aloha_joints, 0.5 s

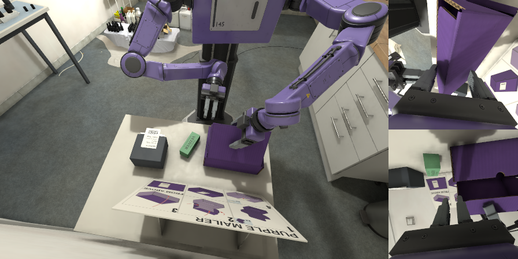R joints 46 37 78 129 -159 -138 149, 411 -108 130, 93 -20 -30, 19 98 -7, 20. L joints 97 13 66 71 -29 -77 -32, 522 -29 157, -22 -34 -91, 97 -19 -17, 74. Torso joints 803. Base. Camera 840 -196 693, -54 4 -84, 4 100 2
[1.700, 0.225, 1.158, 1.237, -0.505, -1.343, -0.566, 0.79, 0.810, 0.643, 1.366, 2.251, -2.769, -2.411, 2.607, 0.21, 0.803, 0.000, 0.000, 0.000]

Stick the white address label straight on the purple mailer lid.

[1.753, 0.308, 1.105, 1.458, -0.740, -1.076, -0.560, 0.67, 0.883, 0.813, 1.244, 2.357, -2.700, -2.505, 2.358, 0.25, 0.803, 0.000, 0.000, 0.000]
